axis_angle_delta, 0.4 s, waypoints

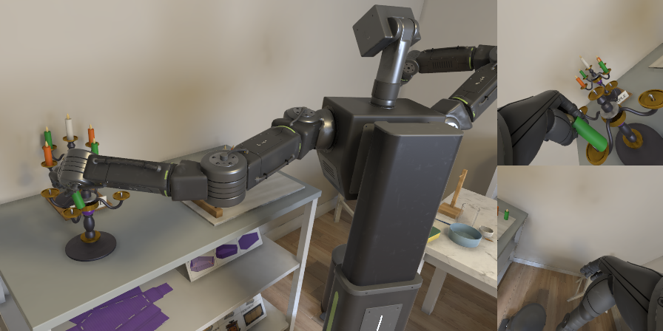R 482 -300 1185, 0 0 -100, 100 0 0, 81, tips 13 -10 103, 18 89 104, 3 90 105, -11 90 102, -24 88 86. L 103 775 1050, 33 8 -94, -83 -45 -33, 0, tips -3 -41 98, 18 -44 105, 7 -43 105, -8 -36 46, -19 -36 42. Base. Camera -803 594 1543, 87 -25 -42, -24 -97 9

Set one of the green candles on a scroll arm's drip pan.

right position: 0.0 0.0 0.0; rotation: 0.90 0.44 0.00 0.1
left position: 0.0 0.6 0.1; rotation: 0.92 -0.28 0.26 7.4; gripper: 0.0; thumb: 1.6 -1.9 -0.8; index: -0.1 1.5 -0.7; middle: -0.3 1.0 -0.6; ring: 0.0 0.0 0.0; little: 0.0 0.0 0.0
